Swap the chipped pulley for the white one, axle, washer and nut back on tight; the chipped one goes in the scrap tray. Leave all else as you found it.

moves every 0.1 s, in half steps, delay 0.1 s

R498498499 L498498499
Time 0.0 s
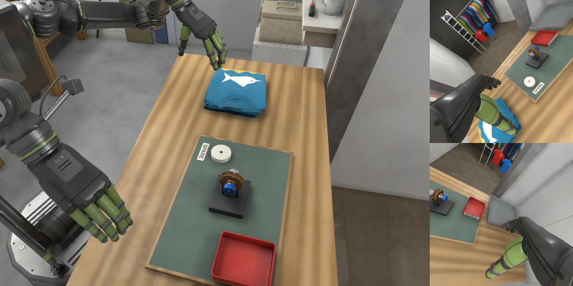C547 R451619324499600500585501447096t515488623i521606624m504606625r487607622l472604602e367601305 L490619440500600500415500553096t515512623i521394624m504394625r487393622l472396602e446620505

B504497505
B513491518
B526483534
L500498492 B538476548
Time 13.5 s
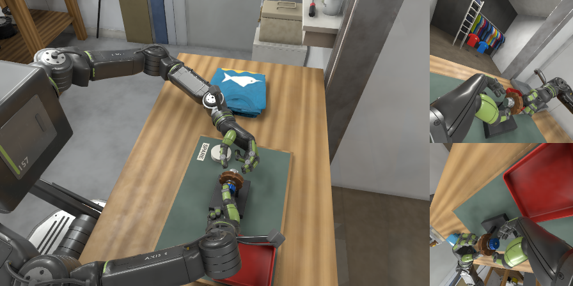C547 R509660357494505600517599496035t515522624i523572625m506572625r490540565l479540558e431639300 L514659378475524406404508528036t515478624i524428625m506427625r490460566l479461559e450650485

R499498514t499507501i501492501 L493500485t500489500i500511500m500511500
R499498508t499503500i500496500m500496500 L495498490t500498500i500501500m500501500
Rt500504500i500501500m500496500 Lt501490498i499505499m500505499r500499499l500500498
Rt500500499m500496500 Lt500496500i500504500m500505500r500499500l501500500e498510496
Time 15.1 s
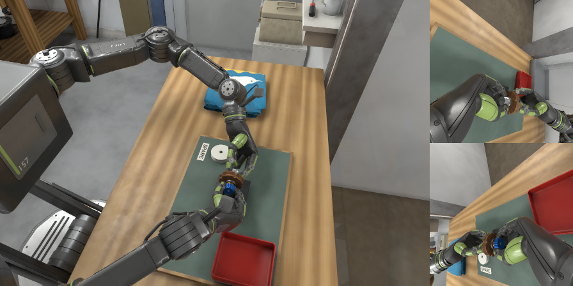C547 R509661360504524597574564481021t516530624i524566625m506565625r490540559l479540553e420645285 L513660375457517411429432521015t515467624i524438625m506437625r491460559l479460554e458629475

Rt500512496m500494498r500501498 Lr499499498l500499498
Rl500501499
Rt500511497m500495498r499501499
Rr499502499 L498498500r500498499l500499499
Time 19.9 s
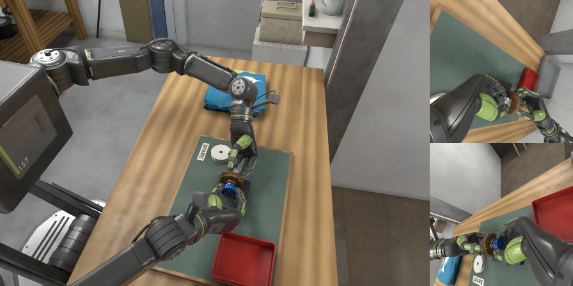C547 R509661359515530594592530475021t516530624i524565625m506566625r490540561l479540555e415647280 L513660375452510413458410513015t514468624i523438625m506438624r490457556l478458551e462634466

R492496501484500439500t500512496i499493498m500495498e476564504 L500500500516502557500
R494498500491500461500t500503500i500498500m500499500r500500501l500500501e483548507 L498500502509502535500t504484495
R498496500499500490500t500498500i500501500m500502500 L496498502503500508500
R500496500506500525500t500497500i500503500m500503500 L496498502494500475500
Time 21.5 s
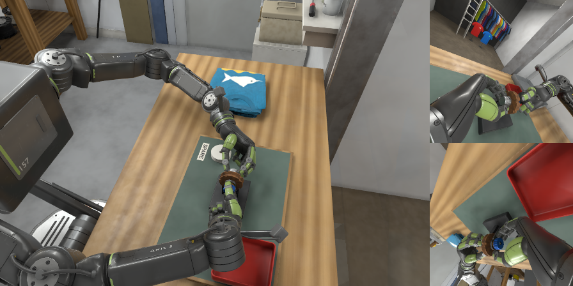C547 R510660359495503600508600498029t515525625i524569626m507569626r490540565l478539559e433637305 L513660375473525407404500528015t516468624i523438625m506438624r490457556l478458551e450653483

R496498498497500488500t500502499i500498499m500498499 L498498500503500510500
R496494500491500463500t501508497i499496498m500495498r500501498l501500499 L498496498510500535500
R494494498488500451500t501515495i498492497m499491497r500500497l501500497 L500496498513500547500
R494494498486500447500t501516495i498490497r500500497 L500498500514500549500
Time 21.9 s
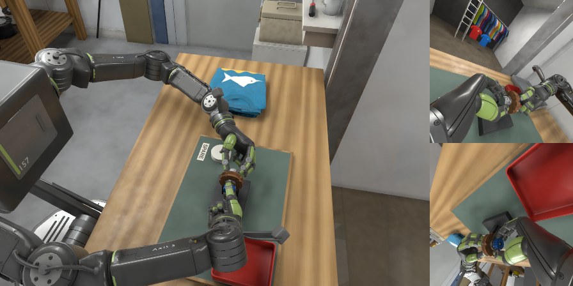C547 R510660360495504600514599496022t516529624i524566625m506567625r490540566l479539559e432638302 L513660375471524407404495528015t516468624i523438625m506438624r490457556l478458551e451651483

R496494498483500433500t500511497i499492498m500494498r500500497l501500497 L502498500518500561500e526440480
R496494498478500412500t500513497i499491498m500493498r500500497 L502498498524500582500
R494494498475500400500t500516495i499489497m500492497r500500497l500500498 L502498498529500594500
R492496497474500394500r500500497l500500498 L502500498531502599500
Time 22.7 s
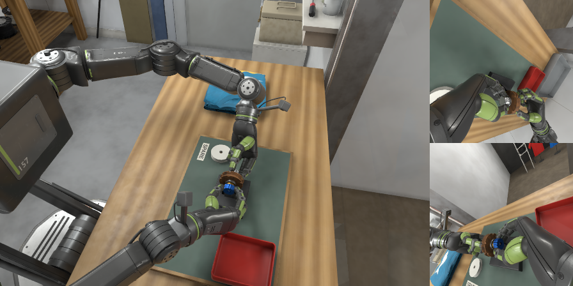C547 R509661359520531593596513475020t515530624i524565625m506565625r491540558l479540553e413650279 L514660375451506413473404508015t515468624i523438625m506438624r490457556l478458551e464632460

R494498500492500465500t500502500i500499500m500499500r500499501l500499501e485542507 L498500500510502531500
R498496500500500496500t500498500i500502500m500502500 L496498502502500502500
R500496500510500531500t500497500i500504500m500504500r500500501 L496496502492500469500
R502496500514500555500 L496496502484500447500
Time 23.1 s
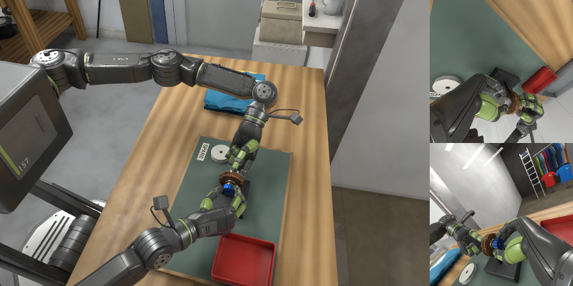C547 R509661359528531591596486475023t515529625i524566626m506566625r491540558l479539553e410659280 L514660375450501414497400500015t515468624i523438625m506437624r490457556l478458551e466631449

R502498500515500565500i500502500 L496496502480500438500
R504500498520500582500t500498500m500499500r500500502l500500502 L494496502479500424500
R506500496525500600500m500499500r499500503l500500503 L494496502475500406500
R502498500526500608500t500498500r500500504l500500503 L492494503471500398500
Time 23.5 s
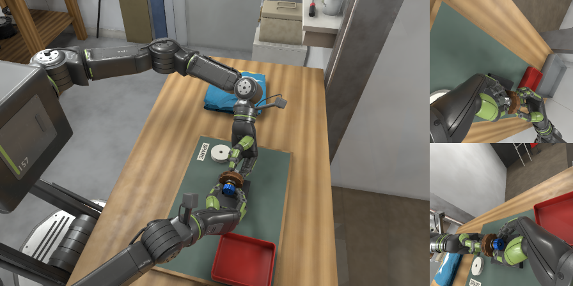C547 R510661359513528595590537476028t515526624i524569625m506569625r491540559l478539554e415649281 L513660375452512413452413514015t515468624i523438625m506438624r490457556l478458551e462633468

R500502502526500606500m500501500r500501503l501500504 L492496503471500400500
R500500500522498588500r500501503l500500502 L494498502476500416500
R498500500517498565500r500500502l500500502 L494498502481498434500
R498502498514500557500r500500502l500500501 L494498500484500445500
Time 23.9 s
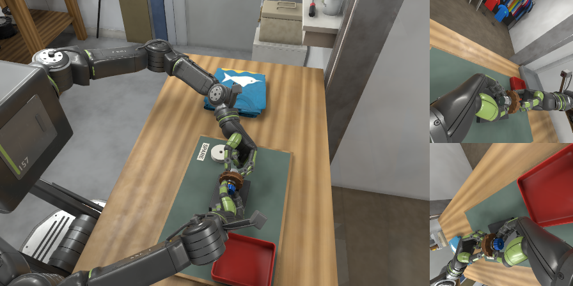C547 R510660359497512599538592490030t515525624i524569625m506569625r491541564l479539558e427641294 L513660375465523409409470527015t516468624i524438625m506438624r490457556l478458551e454644481

R498502498512500551500t500505500i500495500m500495500 L494498500486500451500
R498500498508500535500 L496500500490500467500
R496498498503500512500t500505500i500498500m500495500
R496496498495500482500t500501499i500499499m500499499 L498496498503500516500e510472501
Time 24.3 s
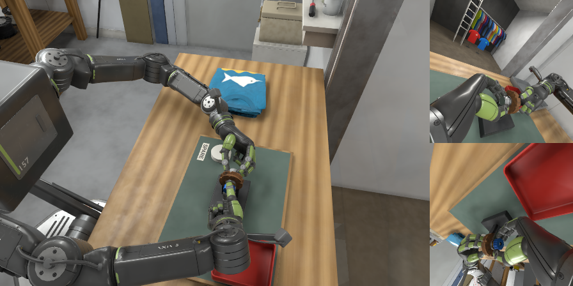C547 R510660359495501600502600499024t515528624i524567626m506567626r491540566l479539559e434637308 L513660375474524407404506528015t516468624i523438625m506438624r490457556l478458551e449656482

R496496498489500459500t501508498i499495499m500496498r500500499l500500499 L498496498511500539500
R494496498488500449500t501515496i499491498m500493497r500500497l501500497 L498496498515500547500
R494494498486500447500t501518494i499489497m500491496 L500498498514500549500
R496494500481500430500m500491497r499500497l501501497 L502498498519500566500
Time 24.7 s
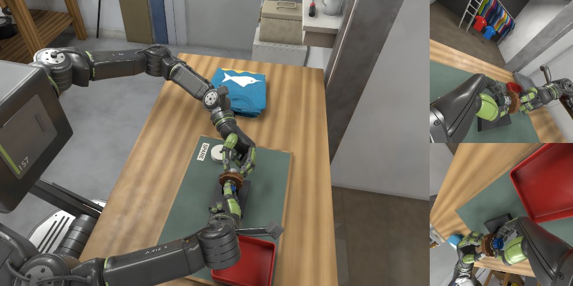C547 R510660359495508600526596493021t516530624i524566626m506566625r491541564l479539558e430640298 L513660375468524408406483528015t516468624i523438625m506438624r490457556l478458551e452647483

R494494500478500410500i498488497m500490497r499500497 L502498498526500584500
R492494497476500396500t501517495l500500498 L502498498529500596500e541446435
R492494497474500394500r500501497l500500498 L502500496529500600500
R492496501477500404500 L502500498526500590500
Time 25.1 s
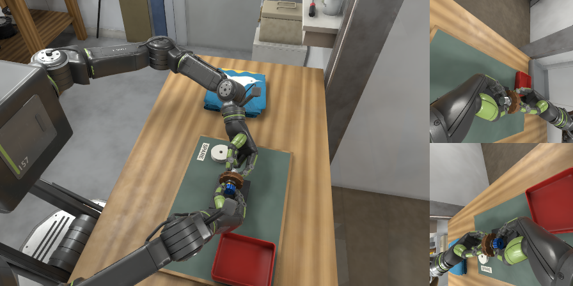C547 R509661359507525597578559479020t516531624i524565625m506565625r490540561l479540555e419645284 L513660375456517412433428520015t515468624i523438625m506438624r490457556l478458551e459636474

R492496501480500418500t501519494i498490497r500501497l500501498 L502500500523502576500
R492496501483500429500 L500500500519502566500
R494496502488500447500 L498500500515502547500
R494496502496500474500m500492497r500501498l500501499 L498498500506502523500
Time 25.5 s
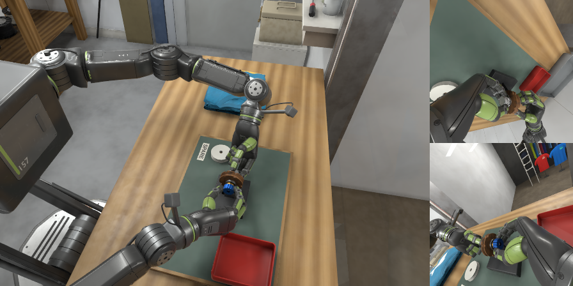C547 R509661359525532591597497474020t515530624i524565625m506565625r490541557l478541552e411654279 L514660375450503413487401504015t514467624i523438625m506437624r490457556l478458551e465632454

R496496502
L496498502500500500500
hold
hold
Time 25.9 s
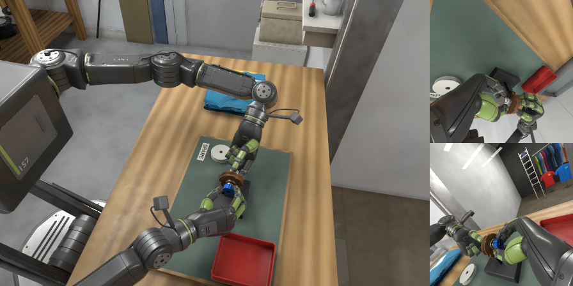C547 R509661359529530591596485475020t515530624i523565625m506565625r490542556l478542551e409658279 L514660375449501414498400501015t514467624i523438625m506437624r490457556l478458551e466632448

hold
hold
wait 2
R496496500498500496500t500509497i499495498m500496498 L496498502500500502500
R498496500498500498500t501500500i500499500m500499500 L496498502500500500500t504483494
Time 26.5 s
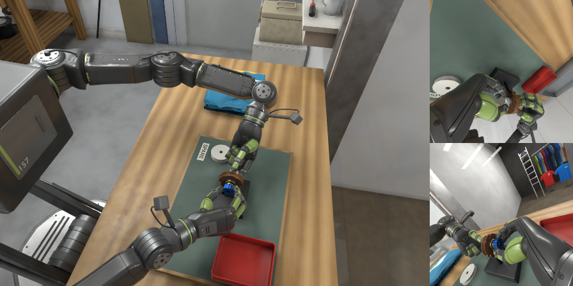C547 R509661359529530591596486474020t515530624i523565625m506565625r490542556l478542551e410658279 L514660375449501414497400501015t515467624i523438625m506437624r490457556l478458551e466632448

R498496500506498525500t500498500i500502500m500502500 L496496502494500477500
R500496500512500551500t500496500i500504500m500504500e520454497 L496494502488500451500
R502498500515500565500i500504500m500504500 L494494502484500439500
R504502500520500580500 L494496502479500426500
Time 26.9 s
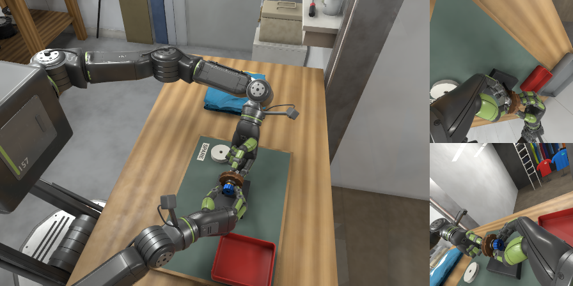C547 R509660359523531592597504474026t515527624i523567625m506568626r490542556l478542551e411653279 L513660375450505414480402506015t516467624i524437625m506438624r490457556l478458551e465633457

R506500498523500596500r500499502l500499501 L494496502472500410500e465522592
R504500498526498606500t500499500r500499504l501498503 L494494504471500400500
R500500500526498606500r500499503l500499503 L492496503471498398500t501484494
R498500500523498592500r500499506l501499505 L492498501474498412500
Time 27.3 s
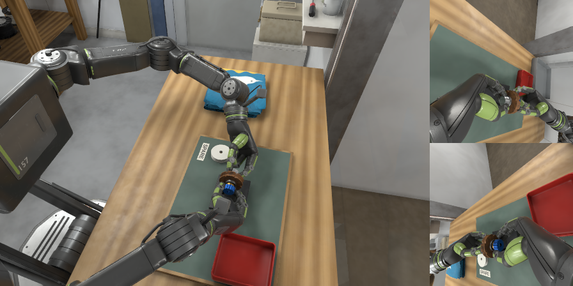C547 R510661359504522597570569481030t515525624i524570625m506570626r490541558l478541553e421644285 L513660375457519412426436522015t517467624i524437625m506438624r490457556l478458551e458637476

R498500500517500569500 L494498502481500432500
R498502498514500559500r500500504l501499504 L494498500484500443500
R498502498512500555500t500503500i500496500m501496500r500500503 L494498500486500449500
R498500500509500539500t500504500i500495500m501495500l500500502 L494498500488500465500
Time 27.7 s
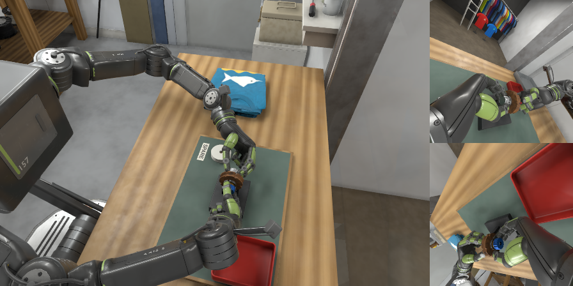C547 R510660359495506600518598495031t515524624i524570625m506570626r490540564l479539558e431639300 L513660375470525408405490528015t517467623i524437625m506438624r490457556l478458551e451650483

R496500500t500504500i500495500m500499500 L496498500493500483500t500484495
R496496498497500486500t500504500i500499500 L496496498503500510500e508480501
R494494498491500463500t500501500i500499499m500498499 L498496498510500535500
R494494498488500451500t501505499i499495499m500494499l500500499 L498496498513500545500
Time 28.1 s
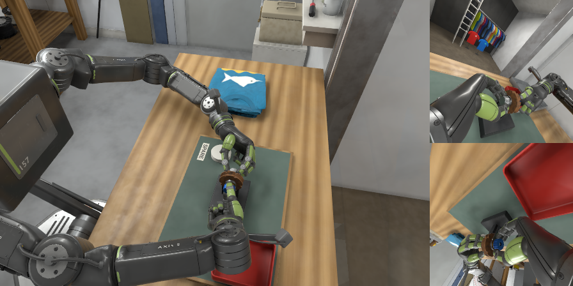C547 R510660359495502600506600498024t515529624i524566626m506568626r490540566l479539560e434637306 L513660375473524407404503528015t516467624i523437625m506438624r490457556l478458551e449655483

R494496498488500447500t501512496i499490497m500491497r500500497l500500497 L500498498514500549500
R496494500485500435500t501516495i499489497m500492497l501500497 L500498498518500561500e528442478
R496494500478500414500t500513496i499490498m500495498r500500497 L500498498524502582500
R494494498473500400500r500500497l501501498 L502498498529502594500
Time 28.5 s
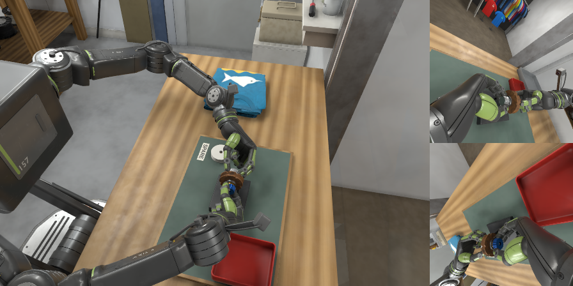C547 R510661359498515599546588488021t516530624i524566625m506565625r490540563l479539557e426641291 L513660375464522409411463526015t515467624i524438625m506437624r490457556l478458551e454642481

R492494497474500394500t500515496m500494498l501500498 L502500496531502601500
R490494499477500398500t501517495i498490497m500493497r500500497l500500498 L502500498527500594500e539468407
R492496501480500414500t501518494i498489496r500500497l500500498 L500500498522500578500
R492496503483500427500l500500498e472564498 L500500500521502568500
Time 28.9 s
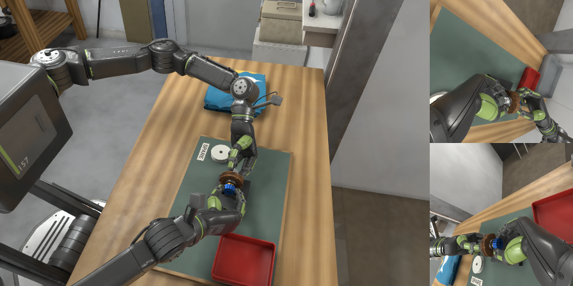C547 R509661359516530594593527475020t516530624i524566626m506565625r490540560l479540555e414648280 L513660375452510413461409512015t515467624i524438625m506437624r490457556l478458551e462633465

R492496503488500443500t500510497i499494498m500496498r500500499l500500499e477568506 L498500502516502553500
R496496502492500467500t500501500i500499500m500499500r500500501l500500501e487540507 L496498502508502531500
R498494502500500500500t500498500i500502500m500502500 L498496502500500500500
R500494502509500535500t500496500i500504500m500504500 L496496502491500465500
